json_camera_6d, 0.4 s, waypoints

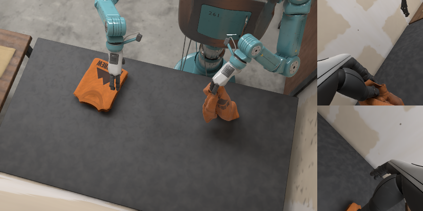R -159 -124 1316, 2 31 95, -20 93 -30, 96, tips 15 -12 123, 21 106 124, 4 106 125. L 220 -65 1280, -16 49 85, 64 -61 47, 0, tips 14 -35 125, 21 -50 126, 4 -49 127. Base. Camera 1528, -2 -31 -95
{"right": {"position": [-0.159, -0.124, 1.316], "rotation": [0.979, 0.189, -0.082, -0.205, 0.932, -0.299], "gripper": 0.096, "thumb": [0.015, -0.012, 0.123], "index": [0.021, 0.106, 0.124], "middle": [0.004, 0.106, 0.125]}, "left": {"position": [0.220, -0.065, 1.280], "rotation": [-0.750, -0.624, 0.220, 0.642, -0.606, 0.470], "gripper": 0.000, "thumb": [0.014, -0.035, 0.125], "index": [0.021, -0.050, 0.126], "middle": [0.004, -0.049, 0.127]}, "base": [0.000, 0.000, 0.000]}

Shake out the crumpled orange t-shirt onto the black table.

{"right": {"position": [-0.159, -0.124, 1.316], "rotation": [0.979, 0.189, -0.082, -0.205, 0.932, -0.299], "gripper": 0.096, "thumb": [0.015, -0.012, 0.123], "index": [0.021, 0.106, 0.124], "middle": [0.004, 0.106, 0.125]}, "left": {"position": [0.217, -0.055, 1.210], "rotation": [-0.857, -0.481, 0.186, 0.487, -0.637, 0.597], "gripper": 0.000, "thumb": [0.020, -0.078, 0.103], "index": [0.018, -0.025, 0.112], "middle": [0.005, -0.034, 0.118]}, "base": [0.000, 0.000, 0.000]}
